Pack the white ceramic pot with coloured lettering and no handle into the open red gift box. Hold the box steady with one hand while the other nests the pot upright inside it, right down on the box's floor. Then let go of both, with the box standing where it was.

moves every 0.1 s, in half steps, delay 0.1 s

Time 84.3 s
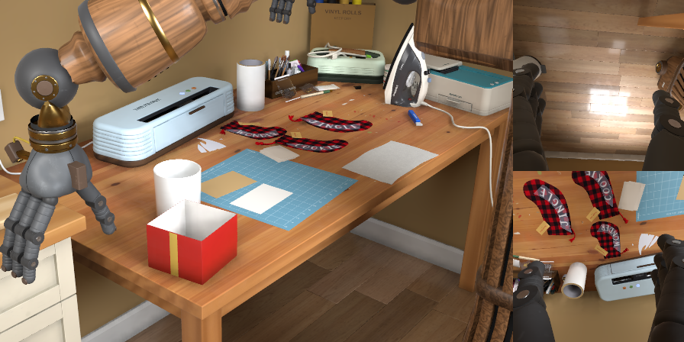C524 R528604743500600500436500423126t500425645i523574647m500574647r477574647e590575692 L437625465500600500564500577126t500576645i523426647m500426647r477426647e512532486

hold
L503504506
L504510516502502500500
R500498500 L506520536504506500500
L508528555504510500500
L510532569504512500500
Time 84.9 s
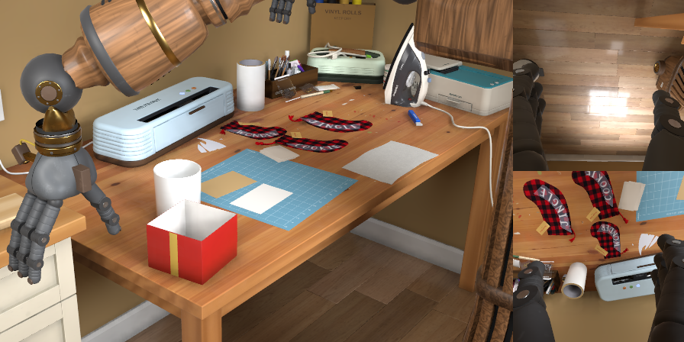C524 R528604743500600500436500423126t500425645i523574647m500574647r477574647e590575692 L437629471501600502566498575126t500576645i523426647m500426647r477426647e513533486

L508530576504512502500
L505528582506514503500e513528491
L502526592507516505500e521546486
L499524603507516507500e521552492
L497518605505516511500e514544496
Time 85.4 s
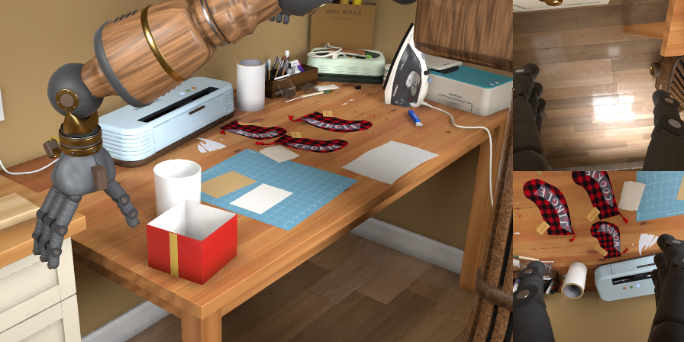C524 R528604743500600500436500423126t500425645i523574647m500574647r477574647e590575692 L439637495499600506576497565126t500576645i523426647m500426647r477426647e515538484

L496512607506516513500
L496506607508516515500
L496504607508516517500
L495500605508514519500
L496498607510512521500
